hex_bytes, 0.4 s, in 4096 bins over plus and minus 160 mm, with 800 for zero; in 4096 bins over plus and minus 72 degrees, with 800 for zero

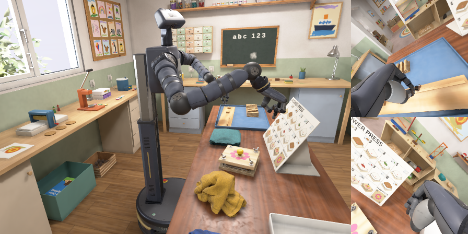R 403 333 882, 0 100 -1, 99 0 -15, 0, tips 21 44 80, 17 48 125, 6 43 74, -10 40 66, -22 39 60. L 359 477 1633, 9 100 -4, -100 9 1, 0, tips 15 -41 124, 17 -53 125, 6 -45 63, -10 -43 56, -22 -41 51. Base. Camera 629, -2 34 94, 100 5 0

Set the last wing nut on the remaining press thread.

7F581F80C800800800FFF8008008008008008008008008008008008008008008008197D58087FB7FF800FF38168017FA8008008008008008008008008008008008008067FE700
